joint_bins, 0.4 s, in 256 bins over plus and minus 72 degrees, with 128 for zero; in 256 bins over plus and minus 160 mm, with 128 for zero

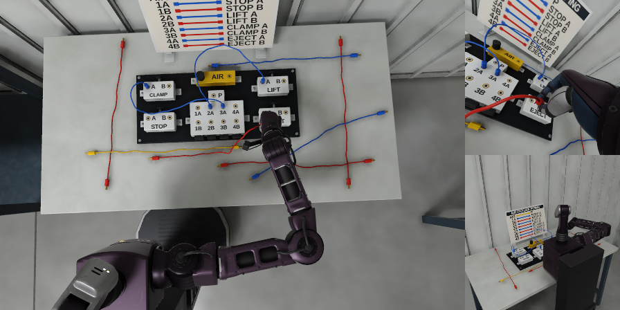R joints 54 88 -59 107 73 -48 34, 469 -398 1034, 5 12 -99, 99 -14 3, 0, tips 4 31 103, 14 48 105, 5 38 53, -9 36 47, -18 35 43. Torso joints 726. Base. Camera 255 -300 2113, 11 0 -99, -4 -100 -1

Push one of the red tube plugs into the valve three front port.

122 114 129 126 146 148 152 0 128 128 128 128 128 128 128 128 128 128 128 128 128 128 128 128 128 128 128
